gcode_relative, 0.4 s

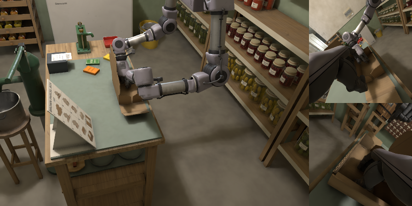R 333 -50 830, -2 -1 -100, -1 100 -1, 33, tips 15 23 125, 23 70 125, 5 71 125, -11 41 66, -27 38 59. L 329 158 963, 0 -24 -97, -1 97 -24, 22, tips 15 -21 109, 23 -72 110, 5 -44 74, -11 -40 66, -27 -38 60. Base. Camera 589 1114 1726, -26 -71 -66, -95 30 6

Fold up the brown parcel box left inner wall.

T1 G91 G1 X0.0 Y0.0 Z0.0 A0.0 B0.0 C0.0 S43.0
T1 M100 (index) -0.1 0.7 1.1
T2 G91 G1 X1.0 Y48.1 Z-50.3 A-1.6 B0.0 C0.0 S32.8
T2 M100 (thumb) -0.1 7.7 1.7
T2 M100 (index) 1.2 -7.7 2.0
